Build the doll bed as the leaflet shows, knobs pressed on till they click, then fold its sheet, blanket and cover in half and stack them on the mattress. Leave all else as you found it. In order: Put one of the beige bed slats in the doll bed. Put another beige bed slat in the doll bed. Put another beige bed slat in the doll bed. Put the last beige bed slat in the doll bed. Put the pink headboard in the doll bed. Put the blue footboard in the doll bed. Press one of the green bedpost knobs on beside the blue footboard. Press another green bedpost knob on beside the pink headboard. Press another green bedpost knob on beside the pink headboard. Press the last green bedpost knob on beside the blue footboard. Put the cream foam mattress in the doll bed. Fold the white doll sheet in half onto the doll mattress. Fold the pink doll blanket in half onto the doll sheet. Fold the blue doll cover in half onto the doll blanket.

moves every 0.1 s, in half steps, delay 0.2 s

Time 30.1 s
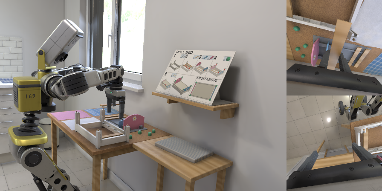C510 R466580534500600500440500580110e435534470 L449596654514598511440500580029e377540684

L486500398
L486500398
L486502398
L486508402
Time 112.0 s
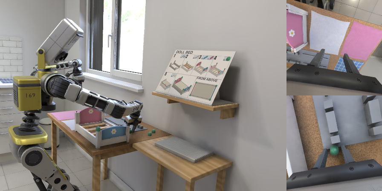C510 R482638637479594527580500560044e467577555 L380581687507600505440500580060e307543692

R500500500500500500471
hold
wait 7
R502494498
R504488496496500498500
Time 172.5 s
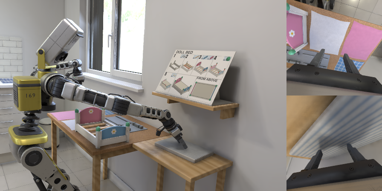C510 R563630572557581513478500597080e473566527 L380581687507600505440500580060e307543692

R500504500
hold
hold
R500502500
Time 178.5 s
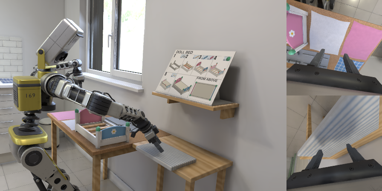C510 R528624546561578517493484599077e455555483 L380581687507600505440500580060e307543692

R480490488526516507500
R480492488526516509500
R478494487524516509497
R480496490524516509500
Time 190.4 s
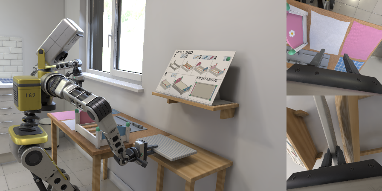C510 R523621542580500560500600500016e454559482 L380581687507600505440500580060e307543692

R498442500
R498442500
R500448500
R500456500
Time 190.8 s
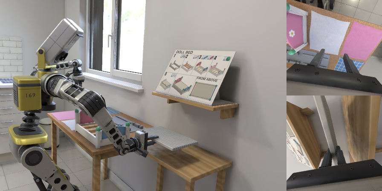C510 R523610542580500560500600500016e449554477 L380581687507600505440500580060e307543692

R500466500
R500472500
R500480500
R500488500
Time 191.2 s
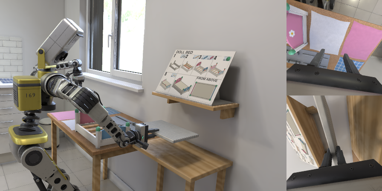C510 R523601542580500560500600500016e444550473 L380581687507600505440500580060e307543692

hold
hold
hold
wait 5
B498500500
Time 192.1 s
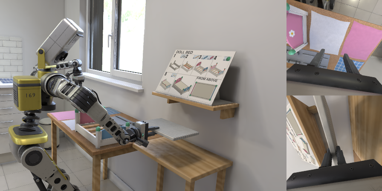C510 R523599542580500560500600500016e442549472 L381581687507600505440500580060e307543692

B489500500
B476500500
B464500500
B453500500
B445500500
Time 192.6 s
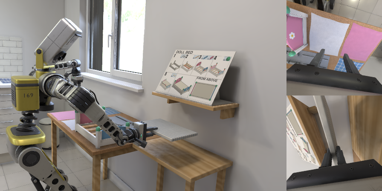C510 R519599540580500560500600500016e439549469 L377582685507600505440500580060e303543689

B439500501
B437500501
B438500500
B441500500
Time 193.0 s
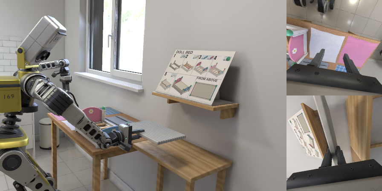C510 R500599526580500560500600500016e420549455 L358581671507600505440500580060e284543675

R502500500 B447500500
B456500500
B467500500
B479500500
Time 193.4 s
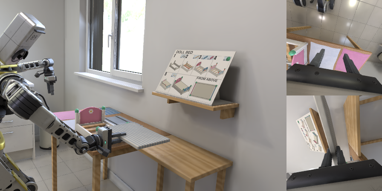C510 R478599509580500560500600500016e396549437 L335581654507600505440500580060e260543657

hold
hold
hold
hold
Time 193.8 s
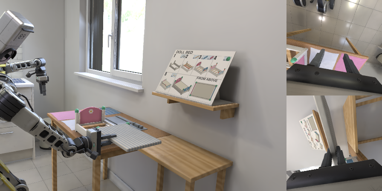C510 R471599504580500560500600500016e391549434 L329581649507600506440500580060e255543654

hold
hold
hold
hold
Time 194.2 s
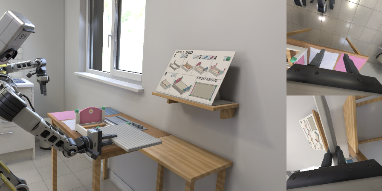C510 R472599505580500560500600500016e392549434 L330581650507600505440500580060e256543654

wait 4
R496500506
R492500512
R485500522
R479500534
R471500547
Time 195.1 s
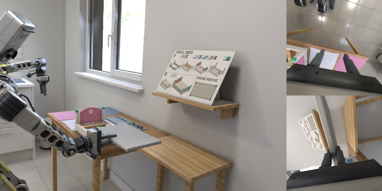C510 R471599506580500560500600500016e392549434 L330581650507600505440500580060e256543654

R465500557
R460500565
R456500571
R454500573
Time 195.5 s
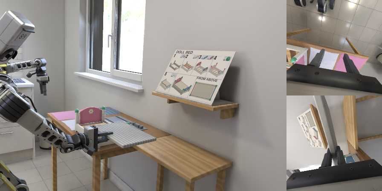C510 R465599516580500560500600500016e395551436 L330581650507600505440500580060e256543654

R452500575
R454500575
R454500573
R454500573e541530553
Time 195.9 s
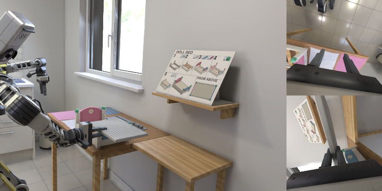C510 R455599531580500560500600500016e401555442 L330581650507600505440500580060e256543654

R454500573e543530561
R454500575
R454500573
R452500573
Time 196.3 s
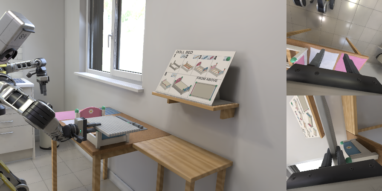C510 R445599547580500560500600500016e410562453 L330581650507600505440500580060e256543654

R452500573
R454500573
R456500573500500500500
R454500573
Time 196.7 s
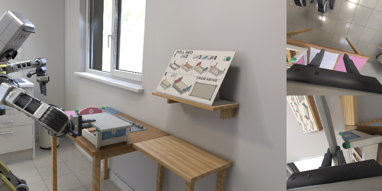C510 R434599565580500560500600500016e417573473 L330581650507600505440500580060e256543654

R454500571e504530590
R456500567
R463500561
R467502551
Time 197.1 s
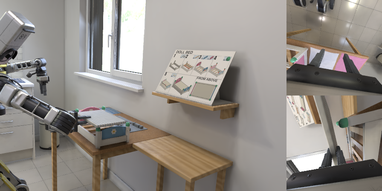C510 R426599579580500560500600500016e418578488 L330581650507600505440500580060e256543654

R473500543
R477500535
R481500528
R488500518
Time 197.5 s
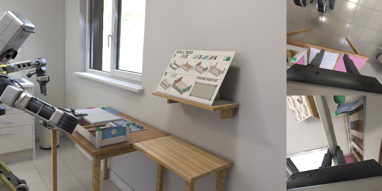C510 R418599592580500560500600500016e416584503 L330581650507600505440500580060e256543654

R494500510
hold
hold
R500498500
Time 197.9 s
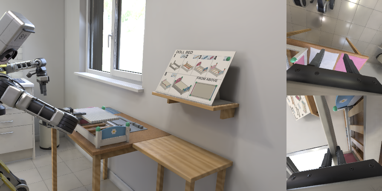C510 R415599595580500560500600500016e415585506 L330581650507600505440500580060e256543654

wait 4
R500500500500502500500
hold
hold
hold
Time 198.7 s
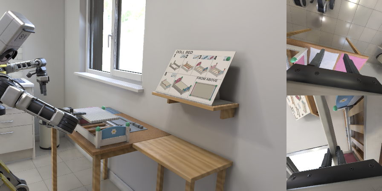C510 R415599595580500560500600500016e415585507 L330581650507600505440500580060e256543654

R498504502
R496508504500500502500
R494514506498500502500
R494520506498500504500
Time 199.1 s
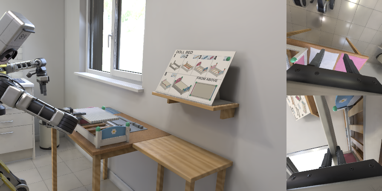C510 R415600595580500559500600500016e415585507 L330581650507600505440500580060e256543654

R494528504496498504500
R496530500496500504500
R498532500496500504500e496504502
R500530500498500506500
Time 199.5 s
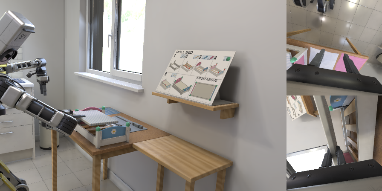C510 R414605596580504560497600497016e414587508 L330581650507600505440500580060e256543654

R500530500498500506500
R498532498496500504500
R498530498
R500526500498500502500
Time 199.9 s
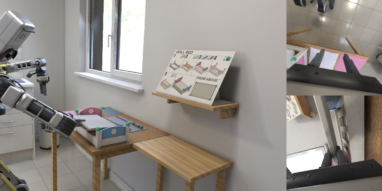C510 R414612596580508559493600495016e412589508 L330581650507600505440500580060e256543654

R500522500
R500522500
R498522500
R500518500
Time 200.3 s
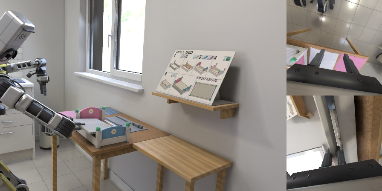C510 R414617596580510559492599494016e411591508 L330581650507600505440500580060e256543654

R500512500
R500508500
hold
R500502500
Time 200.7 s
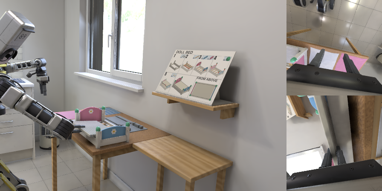C510 R413621596580510559492599494016e410592508 L330581650507600505440500580060e256543654

hold
hold
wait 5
R500500500500500500529
hold
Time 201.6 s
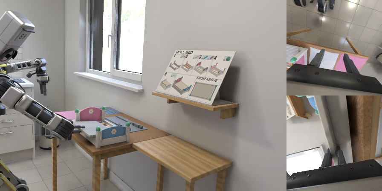C510 R414621596580510559492599494016e410593508 L330581650507600505440500580060e256543654

hold
hold
hold
hold
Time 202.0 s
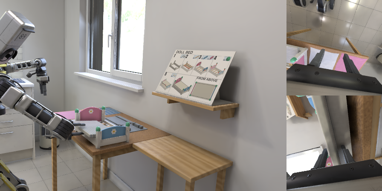C510 R414621596580510559492599494045e410593508 L330581650507600505440500580060e256543654

R496500496
R490500492
R480500486
R474498479
R472498479e498504498
